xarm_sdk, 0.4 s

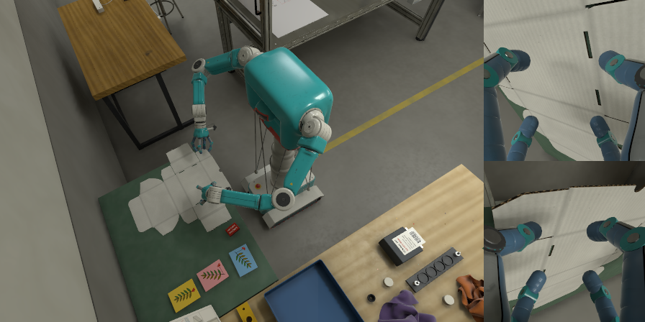R 453 -124 58, 33 52 -79, 45 65 61, 56, tips 0 -35 123, 35 0 123, 0 35 123, -35 0 123. L 547 127 65, 11 -56 -82, -49 69 -54, 80, tips 0 47 123, 46 0 123, 0 -46 123, -46 0 123. Base. Camera 593 815 1396, -18 -48 -86, -87 49 -9
right.set_servo_cartesian([452.8, -123.6, 58.4, 142.2, -0.8, 146.2])
right.set_gripper_position(378)
right.move_thumb(0.0, -34.9, 123.2)
right.move_index(34.6, 0.0, 123.3)
right.move_middle(0.0, 34.6, 123.3)
right.move_ring(-34.6, 0.0, 123.3)
left.set_servo_cartesian([547.1, 127.2, 64.5, -146.9, -11.6, -152.2])
left.set_gripper_position(537)
left.move_thumb(0.0, 46.6, 122.7)
left.move_index(46.4, 0.0, 123.4)
left.move_middle(0.0, -46.4, 123.4)
left.move_ring(-46.2, 0.0, 123.0)
base.move(0.0, 0.0, 0.0)

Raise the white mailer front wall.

right.set_servo_cartesian([434.3, -80.6, 62.3, 143.8, -0.6, 130.8])
right.set_gripper_position(380)
right.move_thumb(0.0, -35.4, 123.1)
right.move_index(35.0, 0.0, 123.3)
right.move_middle(0.0, 35.0, 123.3)
right.move_ring(-35.0, 0.0, 123.3)
left.set_servo_cartesian([602.8, 75.1, 71.9, -152.2, -17.6, -124.2])
left.set_gripper_position(542)
left.move_thumb(0.0, 47.7, 122.4)
left.move_index(46.4, 0.0, 123.3)
left.move_middle(0.0, -46.4, 123.3)
base.move(0.1, 0.0, 0.0)
